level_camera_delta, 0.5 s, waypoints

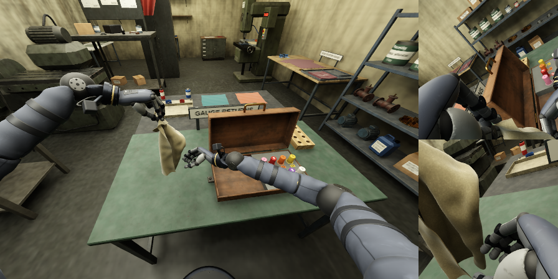R -102 494 397, -86 46 -23, -26 0 97, 25, tips 15 26 125, 21 67 125, 4 67 125, -13 66 122, -28 68 109. L -178 279 429, 38 91 17, -82 42 -38, 0, tips 14 -36 125, 23 -49 125, 6 -50 125, -10 -43 56, -22 -42 51. Base. Head 0 42. Camera 681, 0 67 74, 100 0 0

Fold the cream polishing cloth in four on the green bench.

R477512489499535504494t500503500i500497500m500497500r500498500l500498500 L500500500t502482494i498508498m499506497r500501500l501501500 B500500500 E501500
